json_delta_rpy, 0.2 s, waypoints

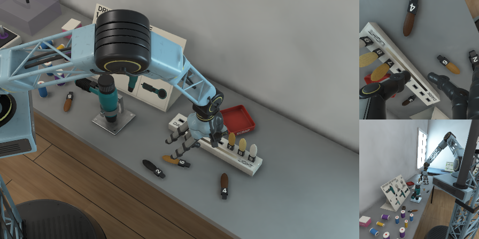R 705 -46 121, 9 14 -99, -100 2 -9, 35, tips 0 -30 175, 30 118 163, 0 28 178, -30 122 160. Base. Camera 343 -1031 1456, 17 63 -76, 97 -25 1

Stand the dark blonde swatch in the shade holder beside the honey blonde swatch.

{"arm": {"position": {"x": -60.6, "y": 5.5, "z": -20.0}, "rotation": {"roll": -5.8, "pitch": 3.2, "yaw": 34.8}, "grip": 0.22, "thumb": {"thumb_x": 0.0, "thumb_y": -0.1, "thumb_z": 0.0}, "index": {"index_x": 0.0, "index_y": 3.0, "index_z": -3.0}, "middle": {"middle_x": 0.0, "middle_y": -0.4, "middle_z": -0.1}, "ring": {"ring_x": 0.0, "ring_y": 3.6, "ring_z": -3.5}}, "base": {"forward": 0.2, "left": 0.0, "turn_left": 0.0}}
